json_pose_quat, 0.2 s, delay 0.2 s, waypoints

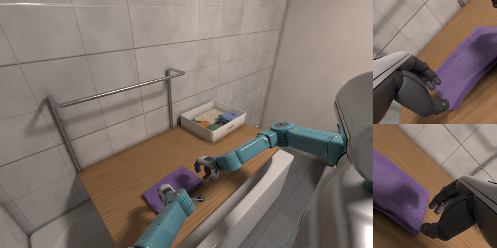R 558 -117 91, 20 -2 -98, 97 -13 20, 30, tips 15 24 124, 21 69 125, 4 69 125. L 557 103 92, 20 -6 -98, -96 21 -20, 30, tips 15 -24 124, 21 -69 125, 4 -69 125. Base. Camera 159 397 762, 60 -62 -51, -72 -69 -1
{"right": {"position": [0.558, -0.117, 0.091], "rotation": [0.073, 0.750, 0.654, 0.069], "gripper": 0.030, "thumb": [0.015, 0.024, 0.124], "index": [0.021, 0.069, 0.125], "middle": [0.004, 0.069, 0.125]}, "left": {"position": [0.557, 0.103, 0.092], "rotation": [0.058, -0.621, 0.777, -0.085], "gripper": 0.030, "thumb": [0.015, -0.024, 0.124], "index": [0.021, -0.069, 0.125], "middle": [0.004, -0.069, 0.125]}, "base": [0.000, 0.000, 0.000]}

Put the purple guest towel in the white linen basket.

{"right": {"position": [0.562, -0.102, 0.087], "rotation": [0.084, 0.706, 0.698, 0.084]}, "left": {"position": [0.561, 0.091, 0.088], "rotation": [0.065, -0.540, 0.833, -0.100]}, "base": [0.001, 0.000, 0.000]}
